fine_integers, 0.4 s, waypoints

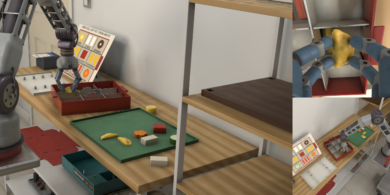R 727 358 84, 0 -1 -100, -96 28 0, 24, tips 18 -19 146, 18 21 146, -18 20 146, -18 -20 146. Base. Camera -50 -1326 657, 55 77 -31, 82 -57 4
72722,35755,8438,18853,-25086,85,2402,1845,-1943,14605,1842,2059,14584,-1842,1970,14609,-1842,-2013,14617,0,0,0

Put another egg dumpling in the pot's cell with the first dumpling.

72787,36609,8438,19450,-24738,76,2009,1845,-1784,14531,1842,1764,14563,-1842,1749,14553,-1842,-1860,14555,4,22,-1
